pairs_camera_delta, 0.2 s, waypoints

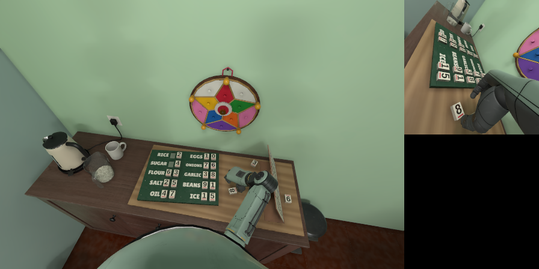R 166 264 940, 8 58 81, -71 -53 45, 29, tips 19 23 149, 20 90 150, 7 53 89, -13 49 80. Base. Head -16 49. Camera 968, 0 -66 -75

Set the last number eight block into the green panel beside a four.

position x=+0 y=+2 z=+1 rotation rx=-4.5 ry=-23.1 rz=-23.4 thumb thumb_x=+0 thumb_y=+0 thumb_z=+0 index index_x=+0 index_y=+0 index_z=+0 middle middle_x=+0 middle_y=+0 middle_z=+0 ring ring_x=+0 ring_y=+0 ring_z=+0 | base forward=+0 left=+0 turn_left=+0.0
